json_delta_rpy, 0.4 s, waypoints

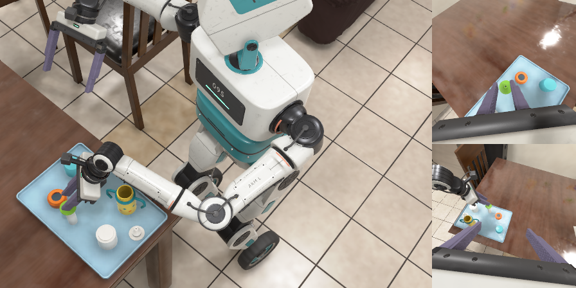R 435 -293 377, 54 22 -81, 38 -93 0, 128. L 602 -87 158, 45 -27 -85, -51 -86 0, 34. Base. Camera 771 626 1571, -38 -37 -85, -78 63 7

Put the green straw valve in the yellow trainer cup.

{"right": {"position": {"x": 0.2, "y": -0.1, "z": -0.1}}, "left": {"position": {"x": 5.2, "y": -6.0, "z": -39.3}, "rotation": {"roll": -0.1, "pitch": -0.1, "yaw": 0.0}, "grip": 0.25}, "base": {"forward": -0.1, "left": 0.0, "turn_left": 0.0}}
